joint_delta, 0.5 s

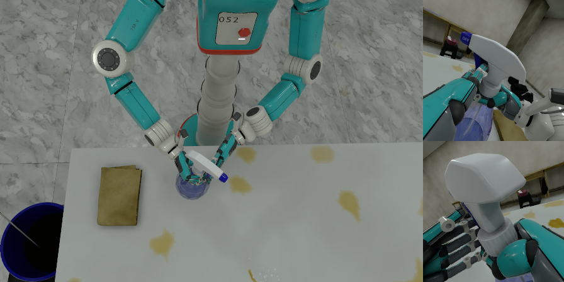R joints 48 45 -83 80 -122 -18 -96, 406 -70 224, 17 95 -25, 98 -18 1, 0, tips 11 23 78, 13 28 80, 3 23 75, -8 34 78, -18 48 71. L joints 25 15 -47 88 66 -17 46, 355 -90 252, -5 -98 -17, -100 4 7, 24, tips 36 -69 49, 16 -100 57, 2 -106 62, -11 -96 63, -26 -81 56. Torso joints 472. Camera 593 -120 964, -35 7 -93, 4 100 6

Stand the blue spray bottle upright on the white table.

R504493500497502511499501t504531480i497482487m500495496r501497498l499494500 L547535467456696520357491i503509511m503508510r500501501l500500499
